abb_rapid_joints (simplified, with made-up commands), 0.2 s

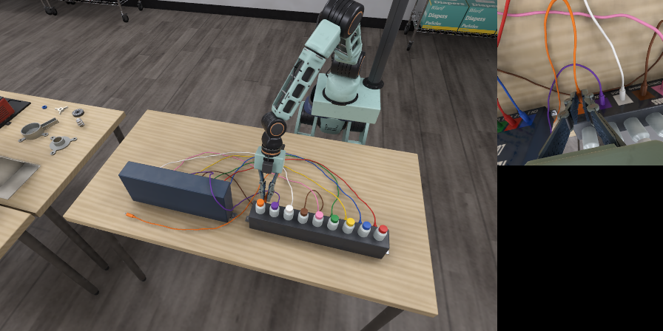R joints 13 38 -16 108 41 25 -61, 536 -207 60, 29 -1 -96, 0 100 -1, 11. Torso joints 330. Base. Camera 1142 -84 936, -63 -19 -75, -26 97 -3
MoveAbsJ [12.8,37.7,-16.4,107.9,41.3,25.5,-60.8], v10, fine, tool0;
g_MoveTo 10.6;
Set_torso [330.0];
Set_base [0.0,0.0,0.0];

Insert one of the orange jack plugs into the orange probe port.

MoveAbsJ [13.0,38.3,-16.2,106.8,41.6,25.7,-60.3], v30, fine, tool0;
g_MoveTo 0.0;
Set_base [0.0,-0.1,0.0];
